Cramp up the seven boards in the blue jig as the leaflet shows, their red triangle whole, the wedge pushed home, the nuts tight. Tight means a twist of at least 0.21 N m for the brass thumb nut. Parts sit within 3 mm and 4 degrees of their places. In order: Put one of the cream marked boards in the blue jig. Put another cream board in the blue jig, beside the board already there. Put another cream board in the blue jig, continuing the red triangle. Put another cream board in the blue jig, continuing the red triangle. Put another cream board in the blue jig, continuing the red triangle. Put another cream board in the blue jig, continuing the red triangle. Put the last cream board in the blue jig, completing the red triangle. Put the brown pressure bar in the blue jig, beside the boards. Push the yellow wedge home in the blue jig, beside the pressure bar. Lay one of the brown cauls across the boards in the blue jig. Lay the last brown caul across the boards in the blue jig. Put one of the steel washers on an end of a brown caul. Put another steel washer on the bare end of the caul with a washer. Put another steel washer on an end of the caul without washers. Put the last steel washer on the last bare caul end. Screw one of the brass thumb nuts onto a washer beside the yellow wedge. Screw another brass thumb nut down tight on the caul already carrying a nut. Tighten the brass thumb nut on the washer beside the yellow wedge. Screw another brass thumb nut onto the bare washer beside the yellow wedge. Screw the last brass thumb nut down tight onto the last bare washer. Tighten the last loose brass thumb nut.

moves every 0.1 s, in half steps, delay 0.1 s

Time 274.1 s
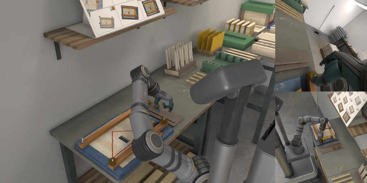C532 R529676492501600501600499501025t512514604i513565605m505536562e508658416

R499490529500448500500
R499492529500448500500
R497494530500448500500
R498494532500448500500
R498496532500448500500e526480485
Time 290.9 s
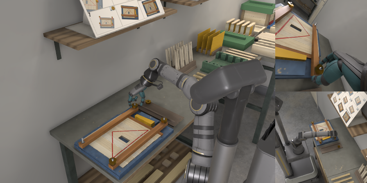C532 R498686517500600500403500477024t513515604i513566605m505537562e562645459

hold
R503500512i500496500
R507500531
R519502543i500495500
R537502538
R548502518i501493500
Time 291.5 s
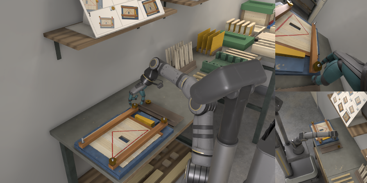C532 R498686520500600500403500477025t513515604i512567606m505537562e562647462

R552500490
R538500463i502494499
R516500446
R490500445i501499500
R468500458i500503500
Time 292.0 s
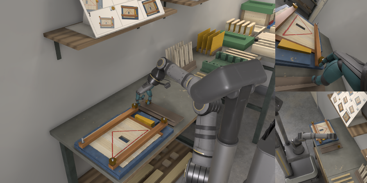C532 R506686519500600500403500477021t513515604i513560605m505537562e566645458

R455500476
R452500487i500503500
R457500502
R466498521
R475500532
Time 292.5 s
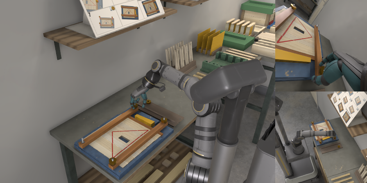C532 R499686513500600500403500477022t513515604i513563605m505537562e563643455

hold
hold
hold
hold
R511500522
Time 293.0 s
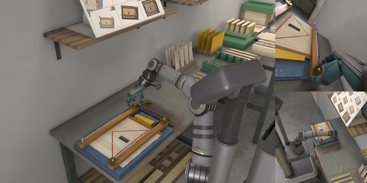C532 R496686517500600500403500477022t513515604i513563605m505537562e562646460

R524500539
R540500544
R550500533
R555500502i500497500
R552500478i500494500
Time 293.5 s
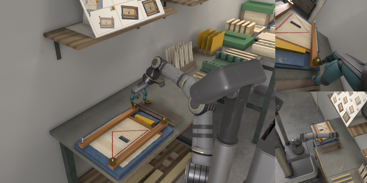C532 R501686523500600500403500477025t513515604i512568605m505537562e562648463

R542500461i501494500
R529500455i502496500
R503500451
R479500450i500501500
R454500458
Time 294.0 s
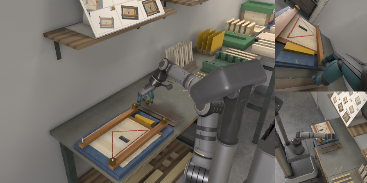C532 R508686516500600500403500477022t513515604i513562605m505537562e566643455

R439500480
R440498513
R446498539i500501500
R465500539
hold
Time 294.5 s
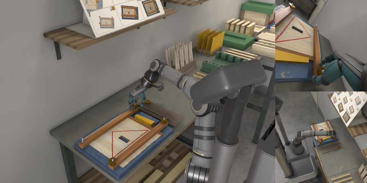C532 R497686515500600500403500477023t513515604i513563605m505537562e563643456

hold
hold
hold
R500484500t500499500i500501500
R500466500
R503442505500502500500
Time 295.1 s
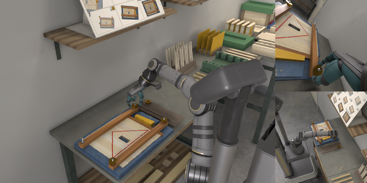C532 R496686517500600500403500477023t513515604i513564605m505537562e561646460

R510430517500508500500
R530438543500520500500
R550454568500534500500
R564476587500546500500
R568492594500550500500
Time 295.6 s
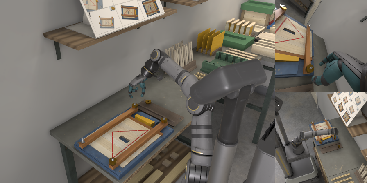C532 R500675522500600500401500485024t513514604i513565605m505537562e560647462

R567516593500548500500
R562536584500544500500
R545560559500530500500
R525572534e526502501
R510568513e523498496
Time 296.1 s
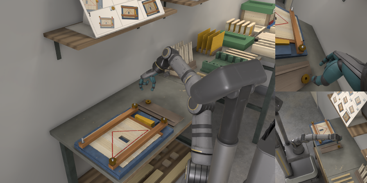C532 R512678539500600499401500516024t513514604i513565605m505537562e562651466

R502554503502502499500e519498496
R500534500
hold
hold
hold
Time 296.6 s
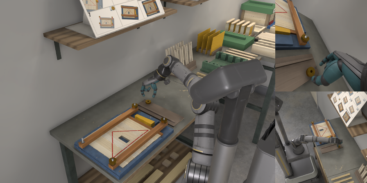C532 R513688541500600500402500519024t513514604i513565605m505537562e566651466

hold
R500506496500492500500
R501512490500486500500
R500520488500480500500
R501522490500478500500
R500526493500480500500
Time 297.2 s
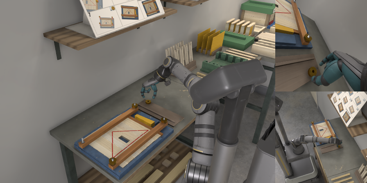C532 R514690540500600500401500514024t513514604i513565605m505537562e566651466

R501530497500482500500
R500532500
R500528500
R500520500
hold
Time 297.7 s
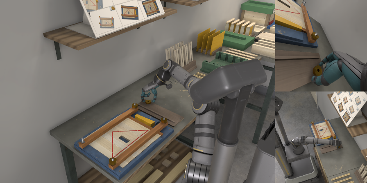C532 R514695539500600500400500503024t513514604i513565605m505537562e567653468

hold
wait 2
Rt500505500i500496500
hold
Rt500505500i500496500
Rt500504500i500496500
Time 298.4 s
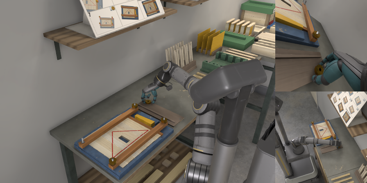C532 R514697539500600500400500503020t513517604i513562605m505537562e567653468

Rt500504500i500496500
Ri500496500
hold
Rt500508498i501491498m500500498
Rt501515496i502485496m500500497
Rt501517495i502483495
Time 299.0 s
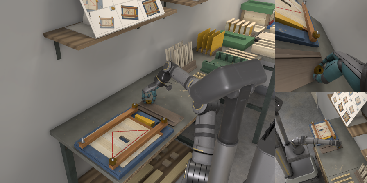C532 R514697539500600500400500503014t513521604i513558605m505537561e567653468

R498484501t501518495i502482495m500500497
R498458501t501511497i501489497
R492424495500498500500t501508498i501492498m500500497
R483396487500492500500
R462388472500482500500m500500497
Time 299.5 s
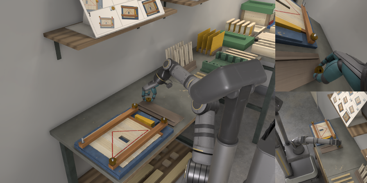C532 R513690539500600500400500502012t513522604i513557605m505537557e565653468

R436400455500470500500t501510498i501491498
R413428436500460500500t501512497i502489497m500500498
R396458424497454499500t501514496i502487496m500501498
R388482418497452499500t501516495i502485495
R386494415498450501500t502518495i502483495
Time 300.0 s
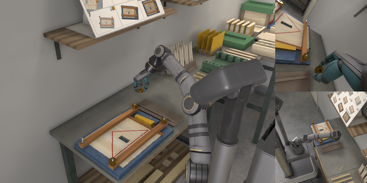C532 R501674530500600501401500483012t513522604i514557605m505537554e556654470

R385498410500450500500t502519494i502481494
R390498405500452500500t502516495i502484495
R392500402500452500500t501510498i501490498
R399500397500454500500t500508498i501492498
R403500393498456501500
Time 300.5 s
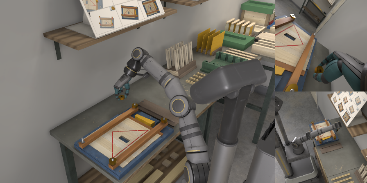C532 R479673512501600500413501451012t513523604i513557605m505538553e543656470

R409498387498458501500
R413498382498460501500
R420498378500464500500
R426500376500468500500
R431500373500470500500
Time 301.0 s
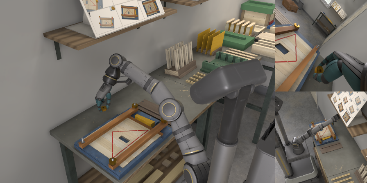C532 R459673487501600500432500427013t513522604i513557605m505538553e531656464

R434500374499474503500t501509498i501490498
R439502378499476503500t501508498i501491498
R446510390498482501500
R454520408500486500500
R466528432500490500500
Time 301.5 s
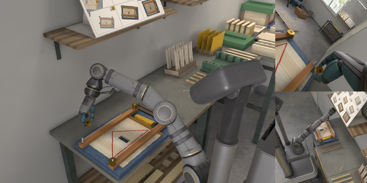C532 R446674463500600500445500416013t513522604i513557605m505538553e525655457

R478532460e499502503
R490528480498496501500t500508498e505502509
R497518495
R500508500
hold
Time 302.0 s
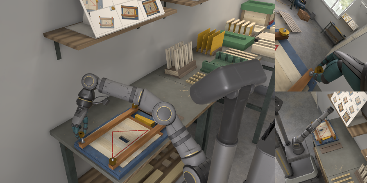C532 R443680455500600500449500414013t513522604i513557605m505538553e525655458

R501500502
R501500502
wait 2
R503500501
R506504499
R509504499
R506504499
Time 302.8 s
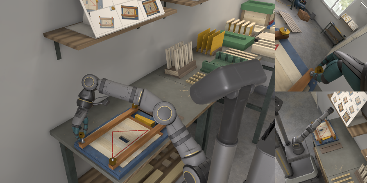C532 R443680455500600500449500414013t513522604i513557605m505538553e526655458

R503502501
R500502500
R500502500
R503502501
hold
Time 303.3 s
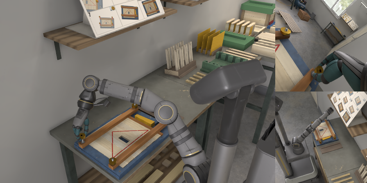C532 R443681455500600500449500414013t513522604i513557605m505538553e527654458

hold
R501502502
R501508502
R501512502
R500514500
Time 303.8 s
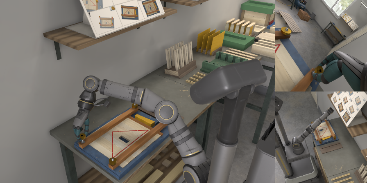C532 R444682455500600500449500414013t513522604i513557605m505538553e527654458

R500514500
R501514502
R501512502
R501508502
hold
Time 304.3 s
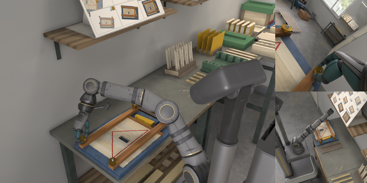C532 R444685455500600500449500414013t513522604i513557605m505538553e528654459

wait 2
R501500502500498500500t500504499i501496499
R502500503500496500500t500499500i500501500
R502500503500498500500
R501500509t500498500i500501500
R490498527500502500500t500497500i500501500
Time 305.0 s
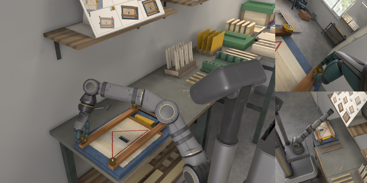C532 R444686455500600500450500413015t513521604i513559606m505538553e528654459

R482498548t500496500i500503500
R489498560t500496500i500503499m500499504
R508500560t500497500i500500499m500498506
R535500542t500498500i500497499m500499506
R552500520i501494500m500500505
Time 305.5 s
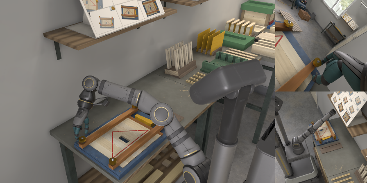C532 R442686463500600499449500414023t513517604i512569605m505537556e523659461

R554498489i502493500m500501504
R548500464i502495500
R522500447
R496502446t500499500m500500501
R468500463i500502500
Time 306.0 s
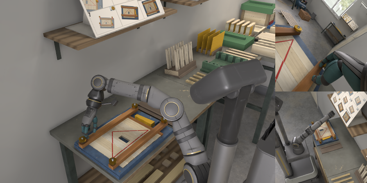C532 R451686462500600500449500414020t513516604i513561605m505537562e534652461

R451500485500500500500i500504501
R448500515i500504501
R454500539i498504501
R478502553
R505502555i498496499
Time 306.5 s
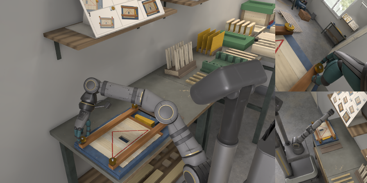C532 R443685459500600500450500414025t513515604i514568606m505537563e526656460

R533500539i500494499
R551500519
R554498489i501494500
R548500464i502496500
R523502449i501499500
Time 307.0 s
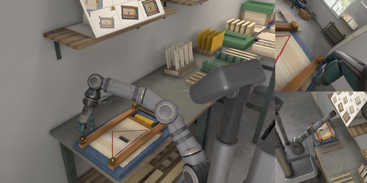C532 R447686466500600500449500414022t513515604i512562605m505537562e529655462

R497502448
R469500465i500503500
R451498485i500504501
R446500511i499506501
R453502538i498506501
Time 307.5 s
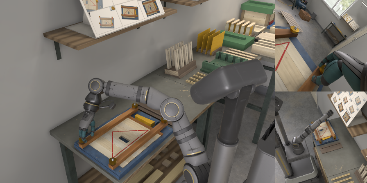C532 R447686457500600500450500414022t513515604i515562606m505537563e529654459

R476504554
R505502555i499497499
R533500539i500494499
R551500519
R555498490i501493500
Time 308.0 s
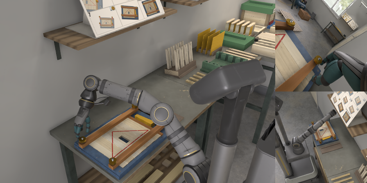C532 R443686465500600500449500414025t513515604i511568605m505537563e524658461

R548500464
R523500449i501499500
R496502446
R468500463i501503500
R451500485i500504501
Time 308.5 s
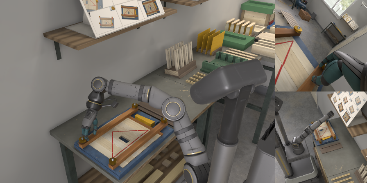C532 R450686460500600500449500414020t513515604i513559605m505537562e534651459

R445500514i500506501
R453502538i498506501
R476504554
R505502555i498496499
R533500539i499495499
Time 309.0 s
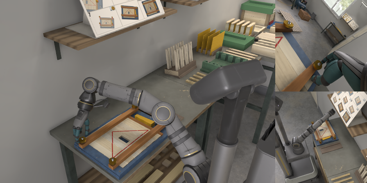C532 R442686461500600500449500414025t513515604i513569606m505537563e524658460

R551500519i500494499
R556498488i501495500
R548500464e564456494
R523500449i501500500
R495502449i501502501
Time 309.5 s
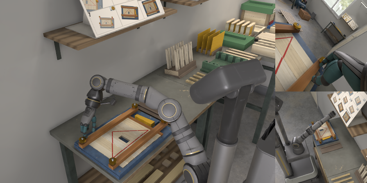C532 R450686463500600500449500414021t513515604i512559605m505537562e534652461

R467502464i501503501
R452500482
R457500495i499505500
Ri498505500
hold
